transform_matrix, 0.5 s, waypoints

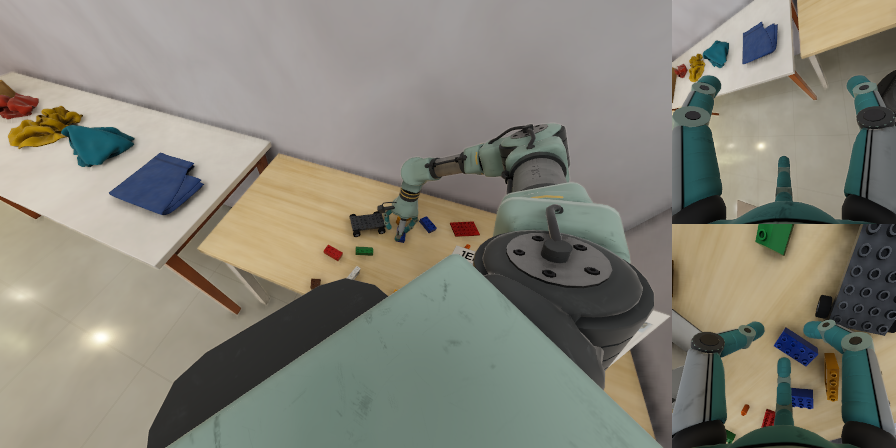R 355 -471 58, -17 17 -97, 68 -69 -24, 52, tips 0 -34 147, 30 17 146, -29 17 146. L 347 464 496, 66 -35 -66, -56 -82 -12, 142, tips 0 82 147, 71 -41 147, -71 -41 147. Base. Head -32 55. Camera 85 -38 756, 49 -30 -82, -53 -85 0
right matrix: 0.714 0.678 -0.173 0.355 0.700 -0.694 0.166 -0.471 -0.007 -0.240 -0.971 0.058; gripper: 0.052; thumb: 0.000 -0.034 0.147; index: 0.030 0.017 0.146; middle: -0.029 0.017 0.146
left matrix: 0.502 -0.557 0.661 0.347 -0.448 -0.822 -0.352 0.464 0.740 -0.120 -0.662 0.496; gripper: 0.142; thumb: 0.000 0.082 0.147; index: 0.071 -0.041 0.147; middle: -0.071 -0.041 0.147
base: 0.000 0.000 0.000
head: -0.558 0.958

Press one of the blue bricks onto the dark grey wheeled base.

right matrix: 0.718 0.675 -0.169 0.347 0.696 -0.699 0.166 -0.479 -0.006 -0.237 -0.972 0.050; index: 0.029 0.017 0.147
left matrix: 0.501 -0.557 0.662 0.347 -0.448 -0.822 -0.352 0.464 0.740 -0.120 -0.662 0.496
